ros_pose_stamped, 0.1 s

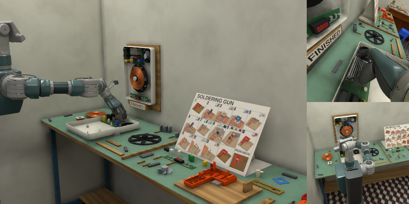R 678 -92 60, 33 5 -94, 0 -100 -5, 70, tips 15 4 125, 24 88 126, 6 89 125, -10 43 56, -22 42 51. Base. Camera -443 -1816 605, 61 76 -22, 78 -63 -1
pose: {position: {x: 0.6779, y: -0.0919, z: 0.0596}, orientation: {x: -0.985, y: 0.003, z: -0.168, w: 0.025}}
gripper: {position: 0.0697}
thumb: {thumb_x: 0.0154, thumb_y: 0.0038, thumb_z: 0.1247}
index: {index_x: 0.0240, index_y: 0.0884, index_z: 0.1255}
middle: {middle_x: 0.0063, middle_y: 0.0885, middle_z: 0.1250}
ring: {ring_x: -0.0102, ring_y: 0.0429, ring_z: 0.0556}
little: {little_x: -0.0220, little_y: 0.0419, little_z: 0.0508}
base: {forward: 0.0000, left: 0.0000, turn_left: 0.000}

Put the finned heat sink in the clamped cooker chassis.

pose: {position: {x: 0.6763, y: -0.0898, z: 0.0538}, orientation: {x: -0.981, y: 0.005, z: -0.190, w: 0.037}}
gripper: {position: 0.0548}
thumb: {thumb_x: 0.0173, thumb_y: 0.0402, thumb_z: 0.1195}
index: {index_x: 0.0226, index_y: 0.0686, index_z: 0.1242}
middle: {middle_x: 0.0059, middle_y: 0.0707, middle_z: 0.1221}
ring: {ring_x: -0.0106, ring_y: 0.0423, ring_z: 0.0561}
little: {little_x: -0.0213, little_y: 0.0411, little_z: 0.0516}
base: {forward: -0.0001, left: 0.0001, turn_left: 0.000}
